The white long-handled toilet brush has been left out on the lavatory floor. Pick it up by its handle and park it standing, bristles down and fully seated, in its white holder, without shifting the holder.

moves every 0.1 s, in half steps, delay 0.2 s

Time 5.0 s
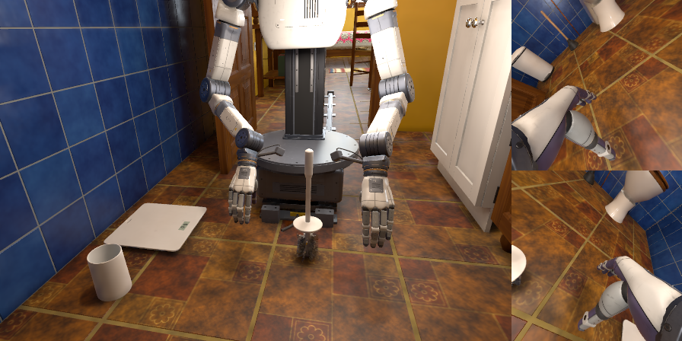C524 R489630469500600500478500402096t515488623i521606624m504606625r487607622l472604602e459553563 L568624427500600500522500597096t515512623i521394624m504394625r487393622l472396602e615552519

hold
R502490501t500505501i500495501m500494500r500494500l500496502 L502500501
R504476500500498500500t500512501i500488501m500488500r500488500l500491505 L506500501
R507452499500492500500i500486501m500488500r500488500l500492504 L514500503
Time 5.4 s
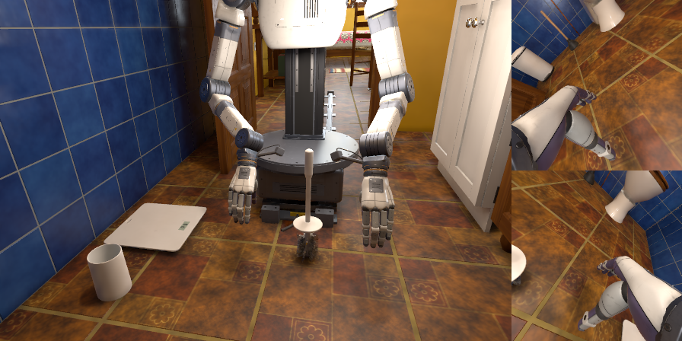C524 R489631469500600500478500402096t515488623i521606624m504606625r487607622l472604602e459552563 L568624428500600500522500597096t515512623i521394624m504394625r487393622l472396602e615552519

R512430499500488500500t500513500i500488500m500488500r500488500l500494503 L521500503
R516408499500484500500t500512500i500489500m500488500r500488500l501492503 L530500503
R525394499500480500500t500511500i500490500m500488500r500489500l501492503 L536500504
R532388498500476500500t500510500i500496500m500498500r500494500l500491502e458482482 L544502506
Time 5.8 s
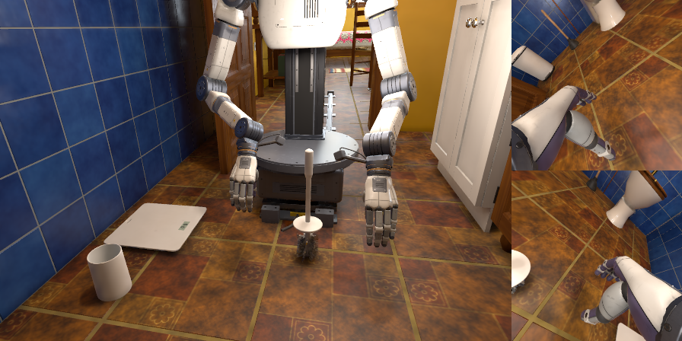C524 R491620469500600500483500401073t515503624i521589626m504591625r488591622l472595607e455551563 L570624428500600500522500597096t515512623i521394624m504394625r487393622l472396602e616552520

R537390498500474500500t500504500i500497500m500496500r500497500 L547502508
R543392499502472501500t501510499i500494499m500497499l500496500 L550500507
R550394498503470499500t500499500i500499500m500497500r500499500 L548500506
R561400499501470498500 L541500507
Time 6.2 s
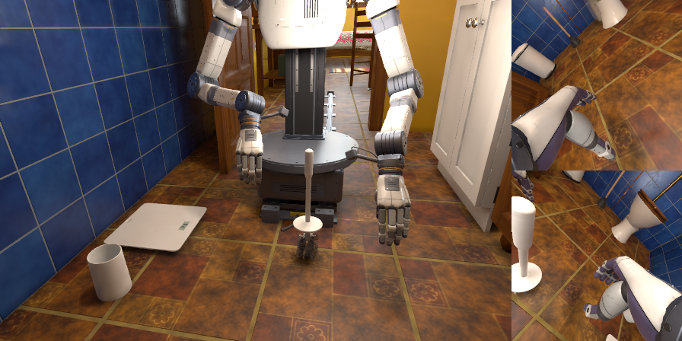C524 R498598469500600499499499400055t515513624i521582626m504583625r488583622l472585610e448548561 L579624429500600500522500598096t515512623i521394624m504394625r487393622l472396602e622550521

R570408499501470498500 L538500505
R583420498500472500500 L531500504
R593432497500474500500e541504431 L530500503
R595452498500478500500 L521500503
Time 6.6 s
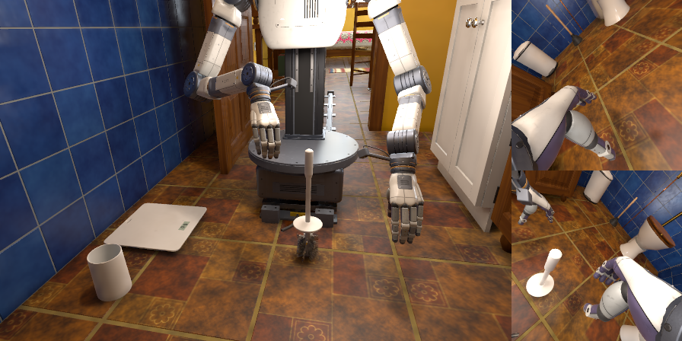C524 R510579469500600500520500402054t515513624i521581626m504582625r488582622l473584610e447547552 L587624430500600500522500597096t515512623i521394624m504394625r487393622l472396602e629548523

R590468498500482500500 L519500503
R577484498500488500500 L513502502
R562494497500492500500
R541498498501494498500 L502500501
